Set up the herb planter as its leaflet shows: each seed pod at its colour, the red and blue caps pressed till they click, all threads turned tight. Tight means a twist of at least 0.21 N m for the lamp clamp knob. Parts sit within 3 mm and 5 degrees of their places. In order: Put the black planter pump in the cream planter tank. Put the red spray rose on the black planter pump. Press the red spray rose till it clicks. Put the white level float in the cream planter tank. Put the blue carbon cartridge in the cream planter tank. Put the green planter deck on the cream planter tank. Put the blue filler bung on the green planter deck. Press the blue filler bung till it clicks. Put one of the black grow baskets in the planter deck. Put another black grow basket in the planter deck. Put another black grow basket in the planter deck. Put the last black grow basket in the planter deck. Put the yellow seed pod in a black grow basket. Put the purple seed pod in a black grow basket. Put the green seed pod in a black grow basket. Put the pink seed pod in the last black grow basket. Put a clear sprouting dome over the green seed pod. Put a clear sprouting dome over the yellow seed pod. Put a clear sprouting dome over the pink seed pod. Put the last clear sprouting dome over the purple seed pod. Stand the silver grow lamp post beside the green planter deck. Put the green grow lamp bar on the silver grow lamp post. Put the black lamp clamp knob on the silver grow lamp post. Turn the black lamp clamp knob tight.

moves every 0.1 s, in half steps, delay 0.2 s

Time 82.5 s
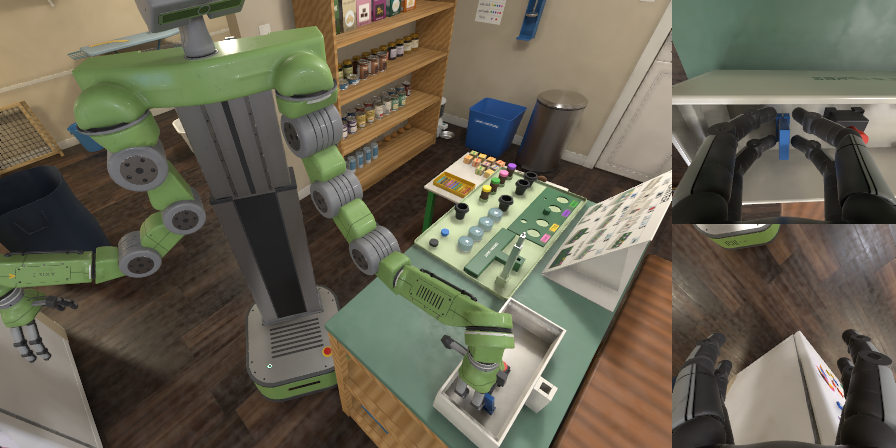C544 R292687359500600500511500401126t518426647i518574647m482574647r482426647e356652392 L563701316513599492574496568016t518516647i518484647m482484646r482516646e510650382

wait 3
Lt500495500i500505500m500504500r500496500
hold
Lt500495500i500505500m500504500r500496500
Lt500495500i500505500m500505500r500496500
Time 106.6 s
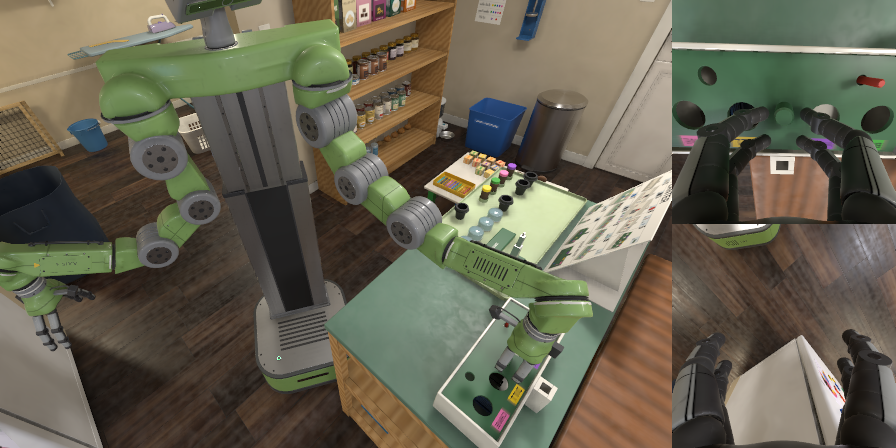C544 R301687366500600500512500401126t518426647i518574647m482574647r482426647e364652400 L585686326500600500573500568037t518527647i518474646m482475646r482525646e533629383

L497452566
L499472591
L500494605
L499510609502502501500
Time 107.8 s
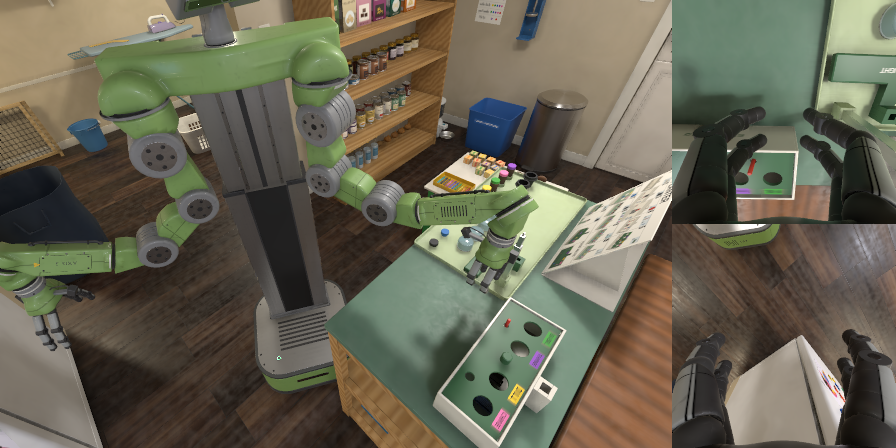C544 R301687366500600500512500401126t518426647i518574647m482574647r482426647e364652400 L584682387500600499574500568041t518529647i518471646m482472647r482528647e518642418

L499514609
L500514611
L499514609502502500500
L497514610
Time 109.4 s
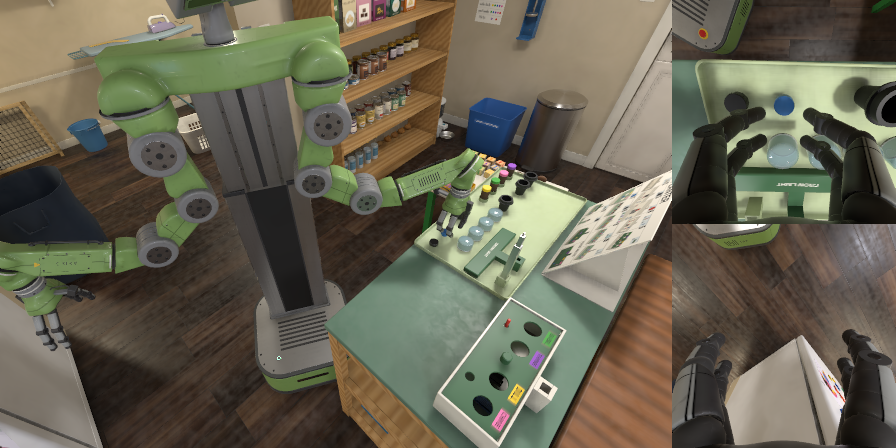C544 R301687366500600500512500401126t518426647i518574647m482574647r482426647e364652400 L583700446500600500574500567041t518529647i518471646m482472647r482528647e508650437

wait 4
L500502500
hold
hold
hold
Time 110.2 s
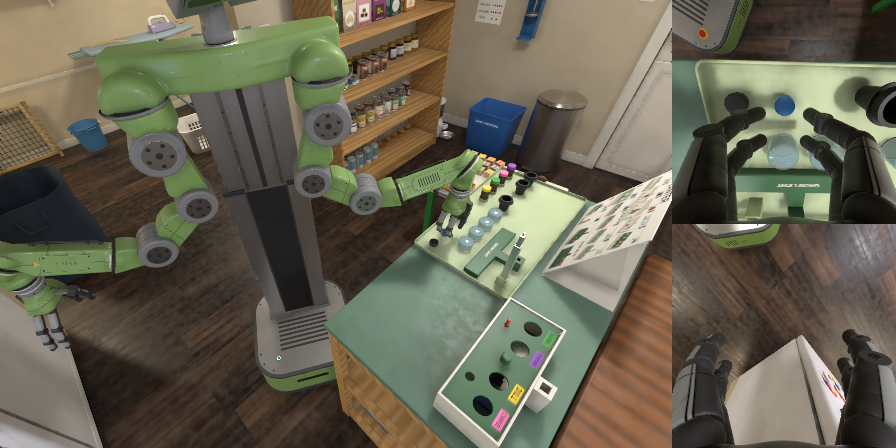C544 R301687366500600500512500401126t518426647i518574647m482574647r482426647e364652400 L583700446500600500574500567041t518529647i518471646m482472647r482528647e508650437

L502506501
L502516500
L500524500
L500526500
L500524502
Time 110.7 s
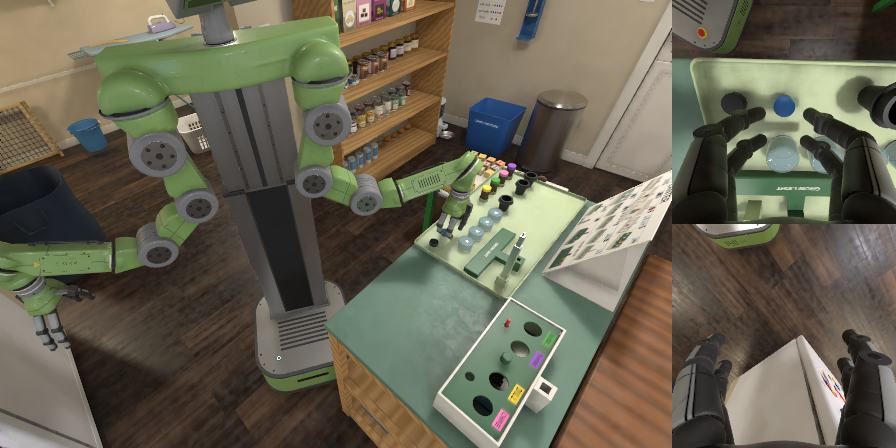C544 R301687366500600500512500401126t518426647i518574647m482574647r482426647e364652400 L583703446500600500574500567041t518529647i518471646m482472647r482528647e508651437

L500520500
L500512502
hold
hold
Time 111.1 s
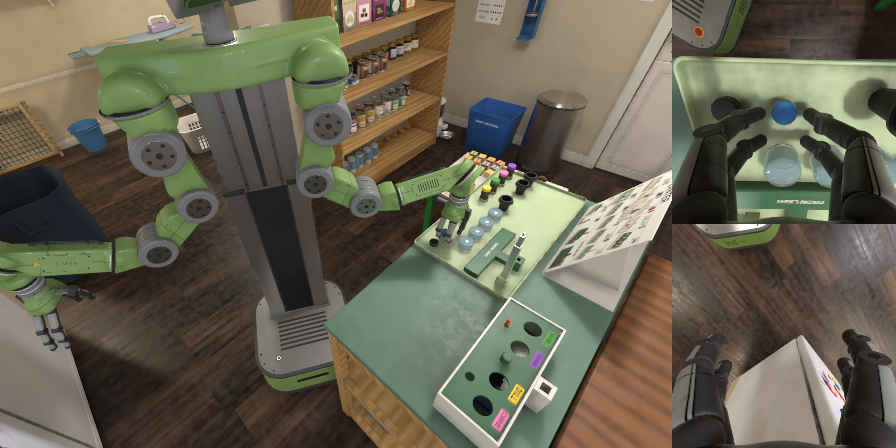C544 R301687366500600500512500401126t518426647i518574647m482574647r482426647e364652400 L584707446500600500574500567041t518529647i518471646m482472647r482528647e508652437

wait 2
Lt500495500i500505500m500506500r500494500
Lt500489500i500511500m500512500r500489500
Lt500492500i500508500m500508500r500492500
Lt500495499i500507498m500507498r500493498
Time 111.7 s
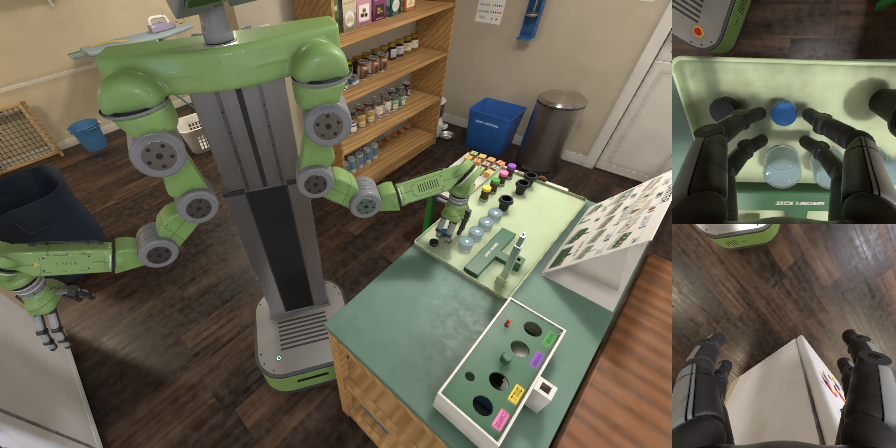C544 R301687366500600500512500401126t518426647i518574647m482574647r482426647e364652400 L584707446500600500574500567027t518521647i518478647m482479647r482521647e508653437

Lt500490497i500515495m500515495r500485495
Lt500484494i500522491m500522491r500479491
Lt500484494i500522492r500482492
Lt500483493i500523491m500512495r500488495
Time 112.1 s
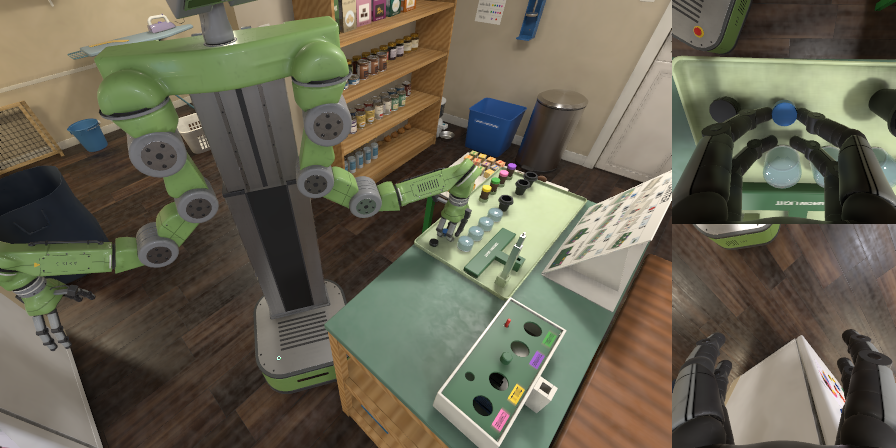C544 R301687366500600500512500401126t518426647i518574647m482574647r482426647e364652400 L584707446500600500574500567021t518519646i518481646m482494642r482506642e508653437

hold
Lr500490496
Lm500510495
hold
Lt500484494i500521492m500509496r500491496
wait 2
L499478496t500486495i500520493m500507497r500493497
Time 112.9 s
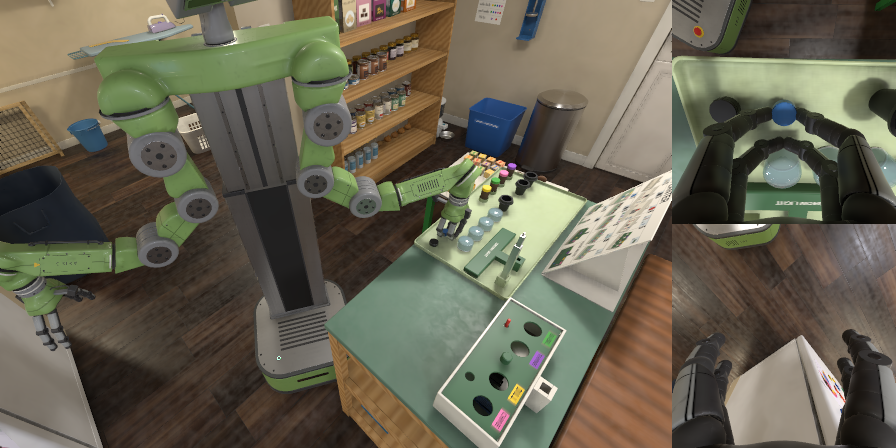C544 R301687366500600500512500401126t518426647i518574647m482574647r482426647e364652400 L584707446500600500574500567021t518518646i518481646m482494642r482506642e508653437

L497458488t500487495i500519493m500506497r500494497
L494450465i500518494r500495498
L489452435t500488496i500517494m500504498r500496498
L486460415t500489496
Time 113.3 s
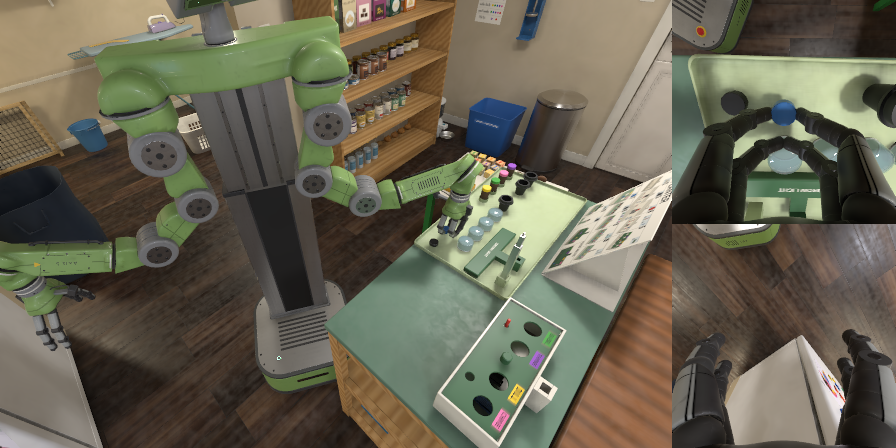C544 R301687366500600500512500401126t518426647i518574647m482574647r482426647e364652400 L583700443500600500574500567021t518518646i518481646m482494643r482506642e507650436

L483472403i500516495m500503499r500497499
L482480399t500490496i500515495
L484482399m500502499r500498499
L484484399r500498499
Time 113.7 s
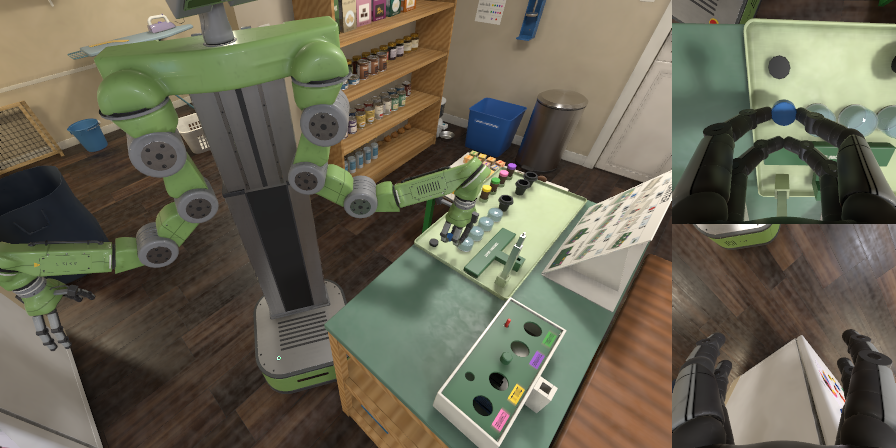C544 R301687366500600500512500401126t518426647i518574647m482574647r482426647e364652400 L579693420500600501574499567022t518518646i518481646m482494643r482507643e505649432

L484484397t500491497i500514496m500502499
L482484399
L482482399i500514495
L482482399i500514495
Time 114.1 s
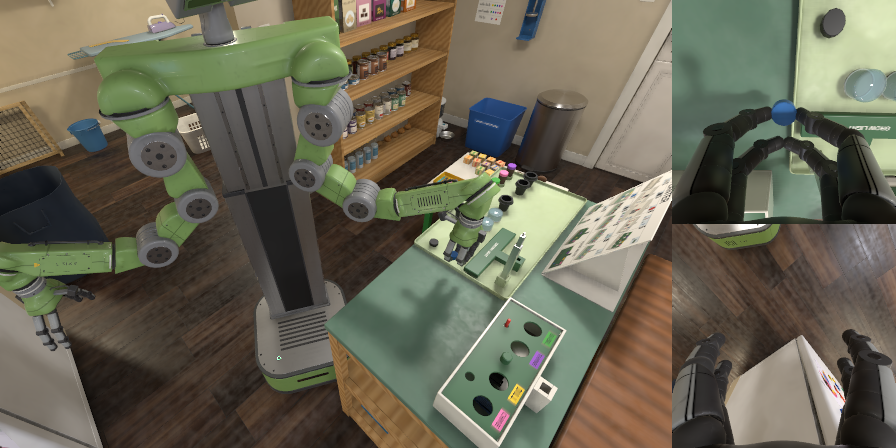C544 R301687366500600500512500401126t518426647i518574647m482574647r482426647e364652400 L575689397500600501574499567022t518518647i518481647m482493643r482507643e507648427

L485482401i500513496m500501500r500499500
L485482401t500491497
L482482399i500512496
L482482399t500492497m500500499r500500499
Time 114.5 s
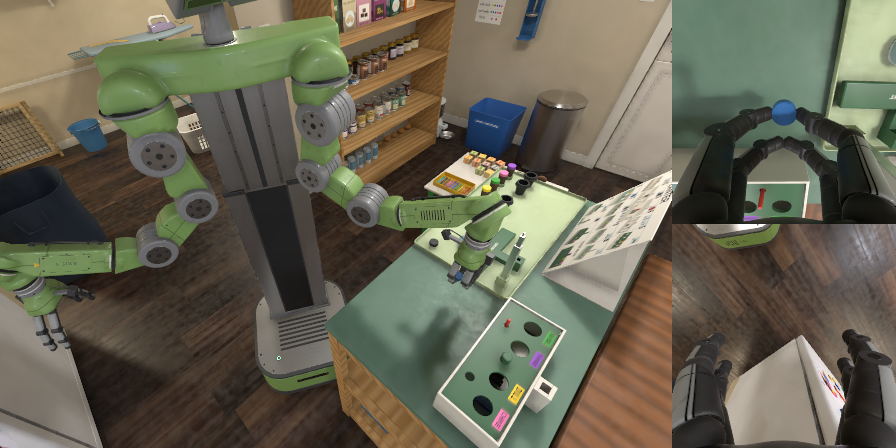C544 R301687366500600500512500401126t518426647i518574647m482574647r482426647e364652400 L572685375500600501574499567022t518519647i518480647m482493643r482507643e511646418

L482482399i500511496r500501500
L485482401t500493497m500499500
L485482401t500491497i500513496m500502500r500498500
L483482401t500489496i500516494m500505498r500495498
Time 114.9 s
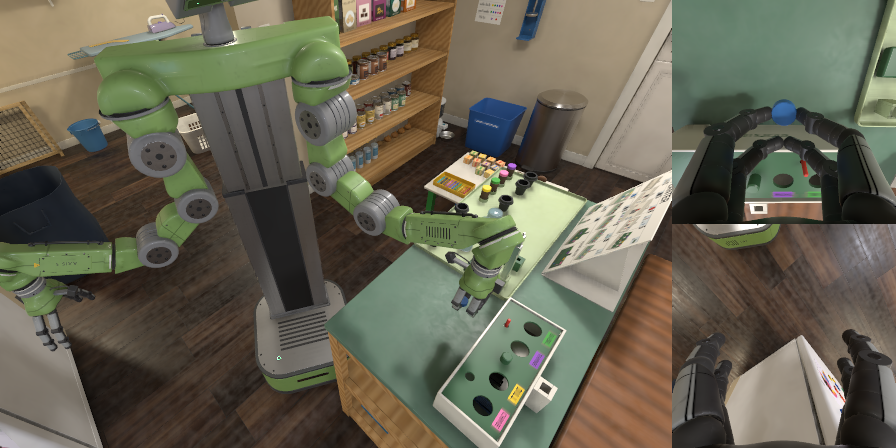C544 R301687366500600500512500401126t518426647i518574647m482574647r482426647e364652400 L568682355500600501574499567022t518519647i518481647m482493643r482508643e516642406

L482482399t500487495i500519493m500507497r500493497
L484484399i500518493
L485488401t500489496i500516494m500504498r500496498
L486506413m500503499r500497499
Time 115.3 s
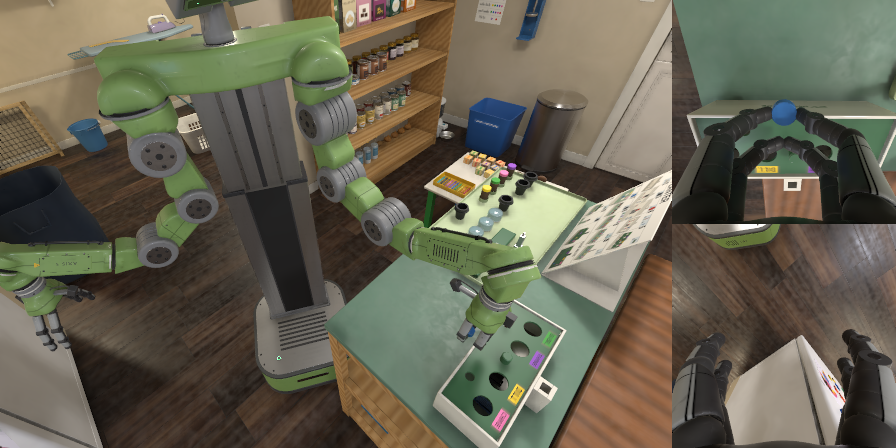C544 R301687366500600500512500401126t518426647i518574647m482574647r482426647e364652400 L564679330500600502574499567021t518518646i518481646m482494643r482506643e520637391

L488524431t500490496i500515495
L495534460m500502499r500498499
L501532487i500514495
L502520501t500490497
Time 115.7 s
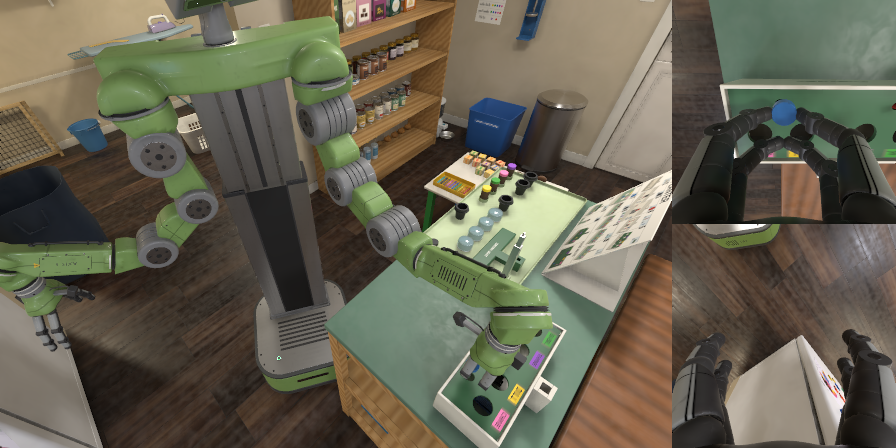C544 R301687366500600500512500401126t518426647i518574647m482574647r482426647e364652400 L562684317500600502574499567022t518519646i518481647m482494643r482507643e521633381

Li500515495m500503499r500497499
L501500504t500489496
L500500502498502500500
Lt500490496i500514495m500502499r500498499
